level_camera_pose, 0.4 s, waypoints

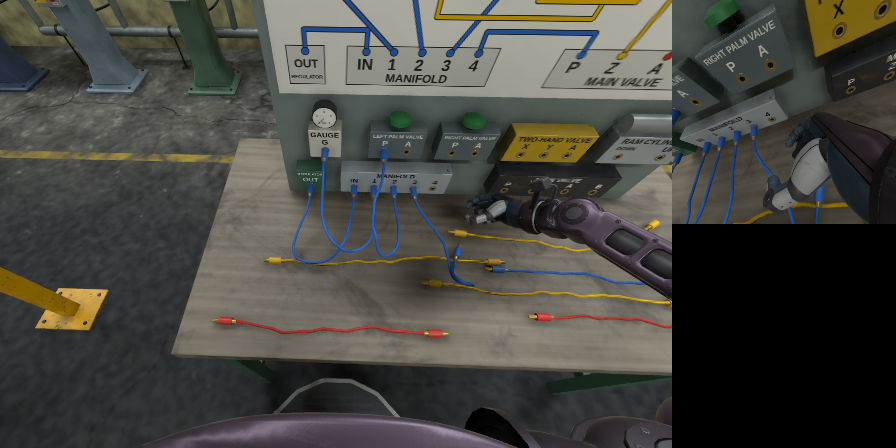R 276 516 379, -86 50 10, 33 41 85, 27, tips 13 10 93, 14 62 92, 5 37 62, -9 34 56, -18 33 51. Base. Head 2 56. Camera 1445, 0 83 56, 100 0 0
R569629345414550510533541585027t500500500i500500500m500500500r500500500l500500500 B500500500 E500500

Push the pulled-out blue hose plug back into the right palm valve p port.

R571629347408537516537563568017t500506497i500495499
